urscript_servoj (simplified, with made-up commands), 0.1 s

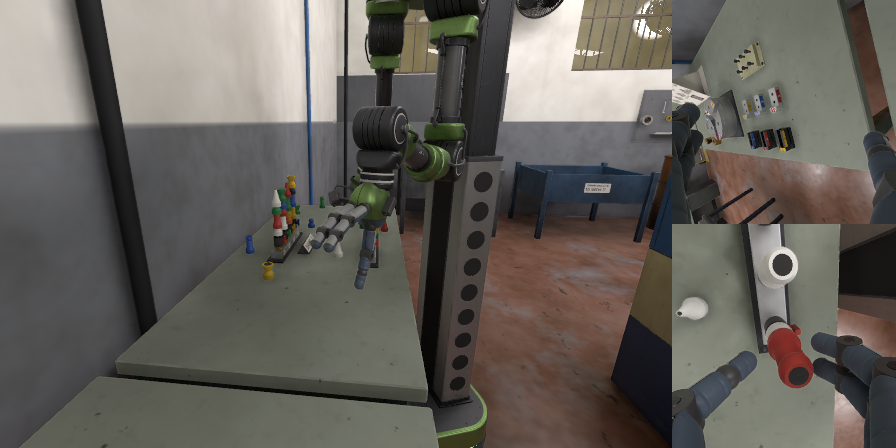R joints -70 -21 118 -31 -98 -97, 191 -11 152, -18 -1 -98, -94 31 17, 44, tips 0 -31 145, 12 30 147, -12 30 147. L joints 43 -6 116 0 -105 0, 405 523 242, 52 49 -70, -51 -47 -72, 126, tips 0 75 145, 12 -74 147, -12 -74 147. Torso joints 800. Base. Camera 524 1011 462, -20 -93 -29, -98 21 0
right: servoj([-1.2236, -0.3605, 2.0599, -0.5340, -1.7158, -1.7002])
right: rq_move(166)
right: set_thumb([0.000, -0.031, 0.145])
right: set_index([0.012, 0.030, 0.147])
right: set_middle([-0.012, 0.030, 0.147])
left: servoj([0.7473, -0.1043, 2.0320, -0.0053, -1.8277, -0.0013])
left: rq_move(0)
left: set_thumb([0.000, 0.075, 0.145])
left: set_index([0.012, -0.074, 0.147])
left: set_middle([-0.012, -0.074, 0.147])
set_torso([0.800])
set_base([0.000, 0.000, 0.0000])

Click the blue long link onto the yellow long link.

right: servoj([-1.1978, -0.3456, 2.1579, -0.5442, -1.8023, -1.7782])
right: set_thumb([0.000, -0.032, 0.145])
set_base([0.000, 0.000, 0.0001])
